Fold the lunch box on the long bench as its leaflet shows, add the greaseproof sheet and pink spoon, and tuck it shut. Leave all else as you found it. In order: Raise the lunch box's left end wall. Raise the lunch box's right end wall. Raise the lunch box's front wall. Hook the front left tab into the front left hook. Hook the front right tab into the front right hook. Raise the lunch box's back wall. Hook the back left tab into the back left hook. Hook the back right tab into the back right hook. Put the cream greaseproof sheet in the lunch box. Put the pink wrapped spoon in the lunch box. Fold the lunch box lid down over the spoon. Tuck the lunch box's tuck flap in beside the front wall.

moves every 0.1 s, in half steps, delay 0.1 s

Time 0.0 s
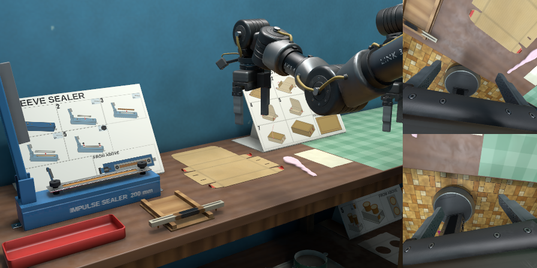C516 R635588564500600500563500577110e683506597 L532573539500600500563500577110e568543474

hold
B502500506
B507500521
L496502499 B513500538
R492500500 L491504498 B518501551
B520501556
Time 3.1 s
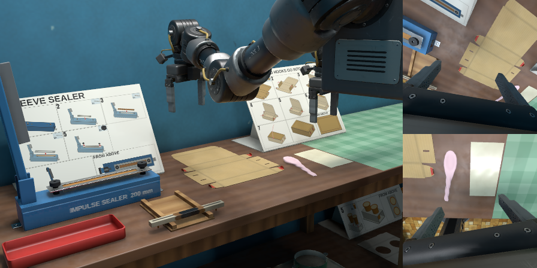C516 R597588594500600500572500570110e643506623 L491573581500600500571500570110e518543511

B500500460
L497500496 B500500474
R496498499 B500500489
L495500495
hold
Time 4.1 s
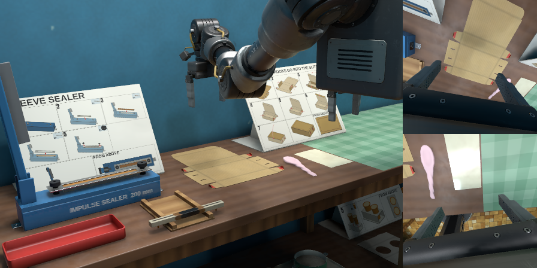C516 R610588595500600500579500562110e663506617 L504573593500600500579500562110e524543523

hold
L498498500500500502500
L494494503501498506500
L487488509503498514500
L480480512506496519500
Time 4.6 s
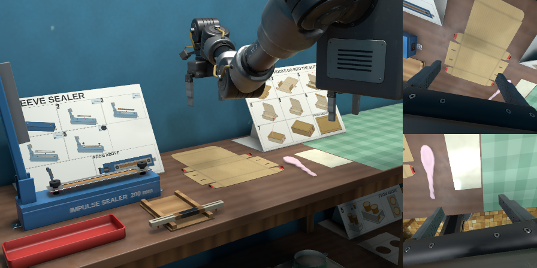C516 R610588595500600500579500562110e663506617 L503572594497600501578502563110e524543523

L476474515509496527500
L473468519512496532500
L474462523513496536500
L475458529516496542500
L479456530521498545500
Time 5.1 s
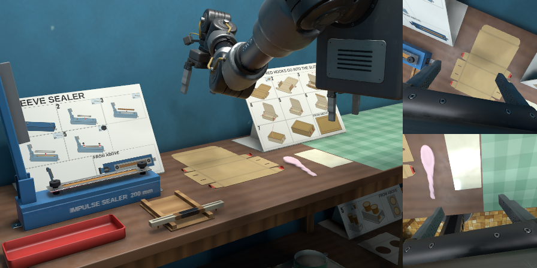C516 R610588595500600500579500562110e663506617 L497564599470595509573517566110e519541522

L484456532523500546500
L492458530525504546500
L502466530527508546500e468490492
L510478529529514543500e466488490
L523482534534526536500
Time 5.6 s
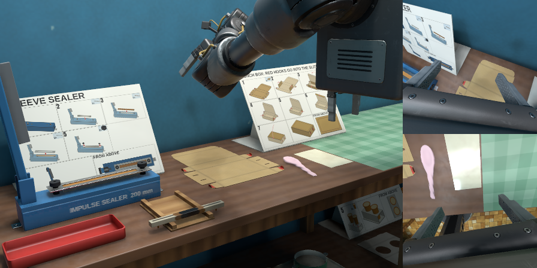C516 R610588595500600500579500562110e663506617 L494554607435570529564531570110e511538520

L544476550539548525500
L571476562537564511500e439466479
L585490559525568501500e447452490
L584518547511564492500e459442498
L574546526497556486500e465440501
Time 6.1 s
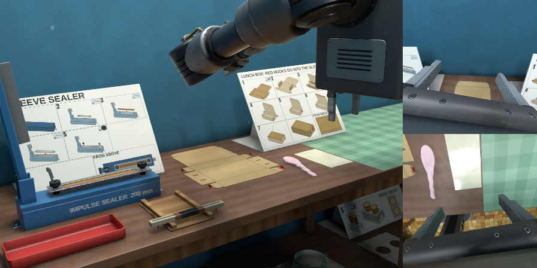C516 R610588595500600500579500562110e663506617 L510550620450546573586525543110e498530516

L559566501484548483500e467436500
L538580474472540481500e467434498
L514588448461532479500e471436496
L490586429455520478500e472438493
L473582414451510479500e476440492
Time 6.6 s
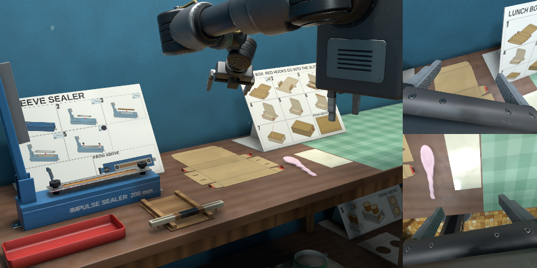C516 R610588595500600500579500562110e663506617 L520570615486567573599515506110e490514516

L457572404450498481500e480440494
L447558396448490484500e482446491
L440546391448486486500e484446491
L439530398455482488500e486452491
Re500500500 L443518403460478492500e490458492
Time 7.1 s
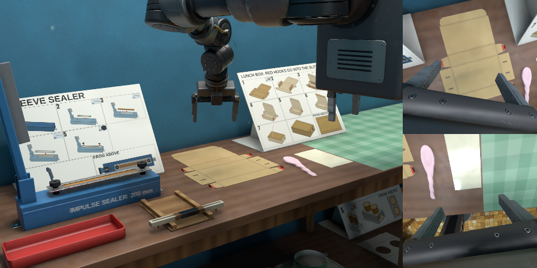C516 R610588595500600500579500562110e663506617 L507586590495592538600502508110e484500513

L448508412462476493500e493462493
L457504423466478494500e495468495
L466498439475482495500e495476495
L475496456481486498500e497480496
L484498470487490498500e500486498
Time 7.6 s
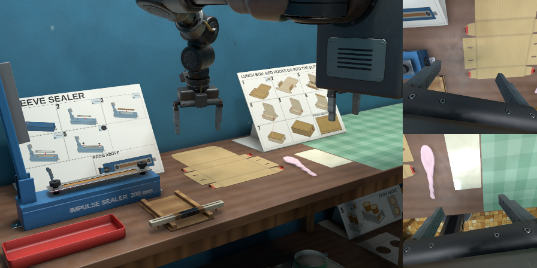C516 R610588595500600500579500562110e663506617 L496588569496599510596501526110e481492511

L493500485
L497496496
hold
hold
R456506502498498500500e450480506
R411510505496496499500e406462510
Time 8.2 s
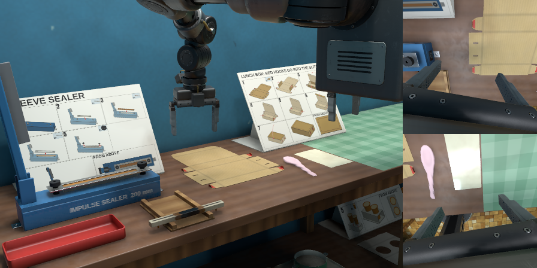C516 R610588595500600500579500562110e663506617 L494588567496600506596502529110e481490510

R388510510496494499500e379456505
R388510510498494500500e382458499
R388506511502494502500e388468489
R390502513505494503500
R392498513507492503500
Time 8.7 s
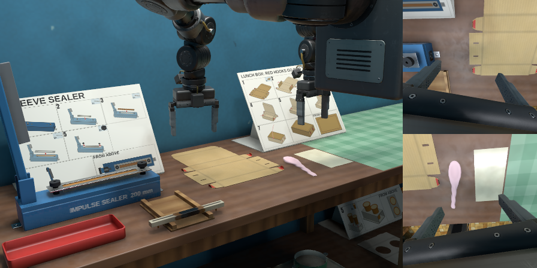C516 R583591597501600498576501565110e635497617 L494588567497600506596501529110e481490510

R389496513507492505500
R385492514509492504500
R392488513511492506500
R432490507
R476494503
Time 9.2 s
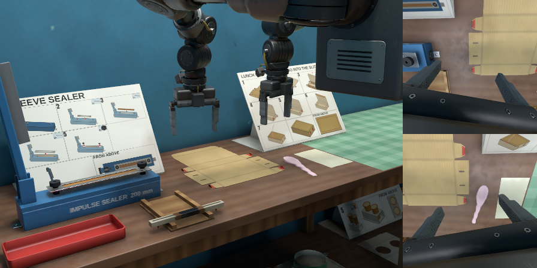C516 R555589601498600504571499570110e611496610 L494588567496600506596502529110e481490510

R500498502
hold
hold
hold
hold
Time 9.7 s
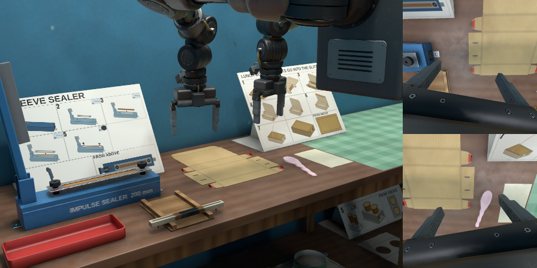C516 R552589601496600506571498571110e609496609 L494588567496600506596502529110e481490510

R500500498
hold
hold
hold
hold
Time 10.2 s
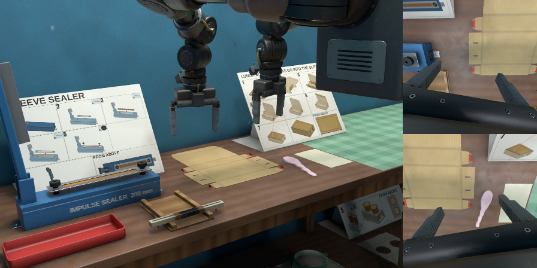C516 R552589601496600506571498571110e608496609 L494588567496600506596502529110e481490510

R506530509500508498460 L492532502498492500460
R512562518498516498460e498536498 L486564503496484499460
R515580526495520497460 L485582505493482497460
R516578528495520497460 L483580507496482499500
R517578523497520496460 L482582503496480499500
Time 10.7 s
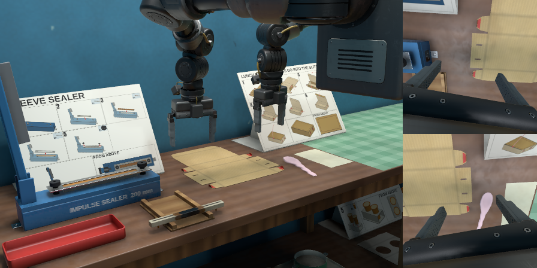C516 R553599604498600504577498564093e608502608 L492598567497600503593501537110e483498513

R514570522498518498460 L484572501498482500500
R511544512500512498460 L490544502498490500460
R505516505500504500460 L496516501500496500460
R500500500500500502460 L500500502500498500460
R500498498500500500473 L502500500500500500460
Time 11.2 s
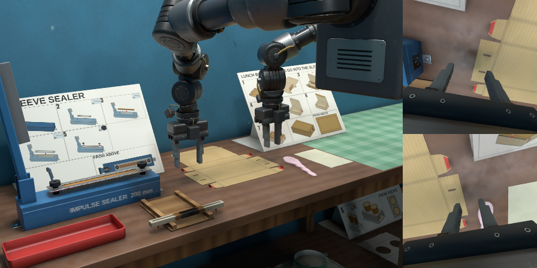C516 R556613609501600502584498554027e608513607 L489613568498600500588502548056e488510516

L502500500500500500460
R500500500
hold
L500498500
hold
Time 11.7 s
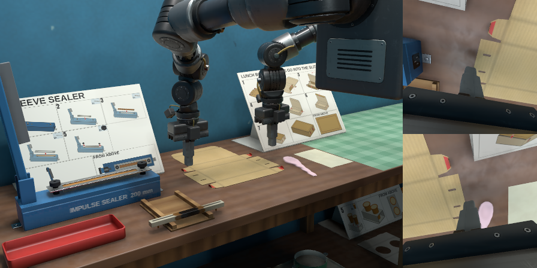C516 R556613608501600502584498554000e608513607 L489613568498600500587502549000e488510516

hold
hold
hold
R500530502502504498500 L496532501498498502500
R503558504501508494500 L493560503495496505500
R502562502 L494562503
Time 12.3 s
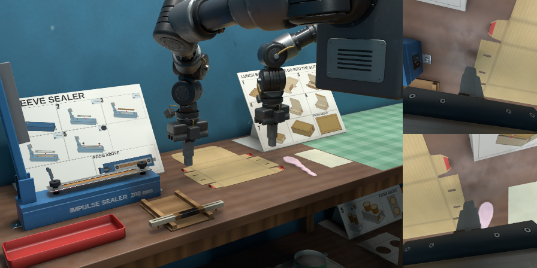C516 R556615609502600503585497553000e607514606 L488615568497600500587503549000e489512517

R498542502502504498500 L497542505498498502500
R498526500 L500528500
R497514496 L504516499
R493508493 L511508502
R486502492e482496491 L516502509
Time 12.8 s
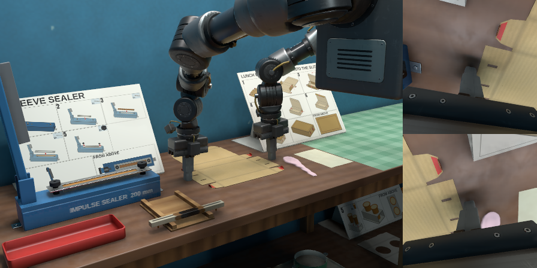C516 R556625609504600503586495550000e603522602 L488625569495600497586505550000e497521520

R486496492 L514498509
R493490497 L507492505
R493484497 L507486505
R493478495 L509480504
R491476494 L511478504
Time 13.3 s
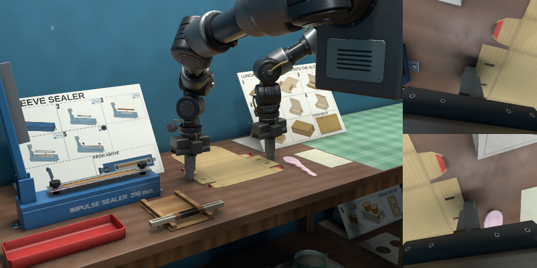C516 R555624608505600504586494550000e601520601 L489624569495600497586506551000e498521520

R493480495498500502500 L509482504
R502504502496500503500 L500502498502500498500
R512524508497500505500 L491522494503500495500
R505524505497500505500 L495524497503500495500
R493506497497500505500 L505508503503500495500
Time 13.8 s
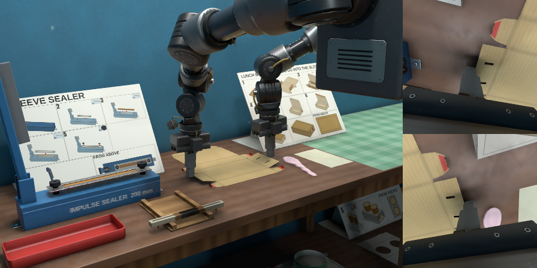C516 R555623608503600502586496550000e603520602 L489623569496600498586504551000e496520519

R488488492497500507500 L511490506505500493500
R490478492496500509500 L511478506506500491500
R486474491492500514500 L516474507508502486500
R482474489491500516500 L520474510509502484500
R477476488489500518500 L523478512509502482500
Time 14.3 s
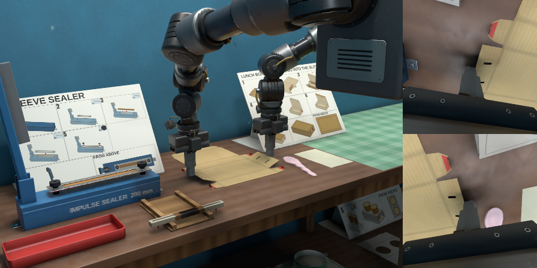C516 R554621607497600499586503550000e607519605 L490621570502600502586497551000e492518517

R473482485489500518500 L527484515509500482500
R466492480494500511500 L536492519
R463500479500500502500 L539500523502500498500
R459504477503500495500 L542504527499502504500
R459508475505500493500e438500465 L541510523495500507500
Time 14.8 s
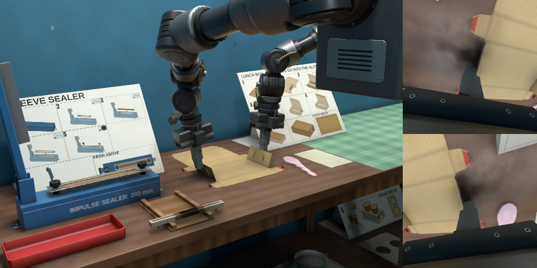C516 R547617603487599493585514550000e609519606 L497618574512599508585486550000e490517515

R463518477503500493500 L538518519495500507500
R470526481503500495500 L532526516497500505500
R482526489 L519526513
L507514507500500502500
R509484506501500496500 L491482496499500504500
